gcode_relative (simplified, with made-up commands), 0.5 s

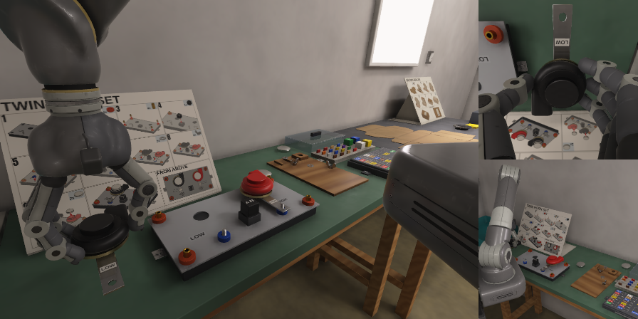R 219 553 98, 0 1 -100, -44 90 1, 73, tips 0 -47 176, 30 36 177, 0 50 178, -30 44 178. Camera -110 383 327, 93 -10 -36, -11 -99 0

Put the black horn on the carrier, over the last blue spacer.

G91 G1 X90.6 Y-108.5 Z-0.7 A0.1 B-0.1 C1.1 S58.6
